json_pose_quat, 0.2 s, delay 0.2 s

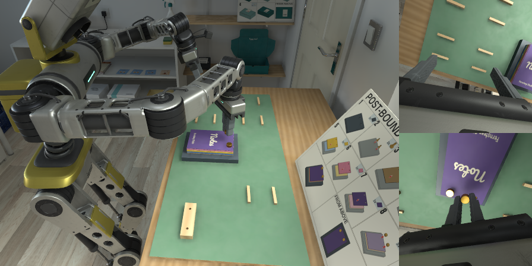R 516 -44 87, -1 0 -100, -34 94 0, 16. L 443 214 157, 34 0 -94, -2 -100 -1, 110. Base. Camera 394 -793 615, 3 81 -58, 100 -5 -2
{"right": {"position": [0.516, -0.044, 0.087], "rotation": [0.004, 0.173, -0.985, 0.000], "gripper": 0.016}, "left": {"position": [0.443, 0.214, 0.157], "rotation": [0.001, -0.985, 0.010, -0.175], "gripper": 0.110}, "base": [0.000, 0.000, 0.000]}

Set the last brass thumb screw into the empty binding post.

{"right": {"position": [0.528, -0.018, 0.082], "rotation": [0.003, 0.294, -0.956, 0.000], "gripper": 0.000}, "left": {"rotation": [0.001, -0.985, 0.010, -0.174]}}
